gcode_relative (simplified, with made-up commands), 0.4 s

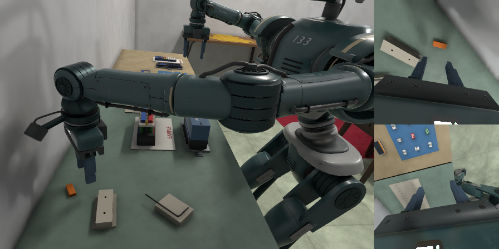R 300 -450 181, 0 0 -100, -100 1 0, 64. L 618 198 49, 1 -5 -100, 49 -87 5, 47. Base. Camera 488 665 417, -16 -87 -46, -99 12 11

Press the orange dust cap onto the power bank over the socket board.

T2 G91 G1 X26.7 Y16.1 Z-6.2 A-0.3 B-0.3 C-1.0 S46.7
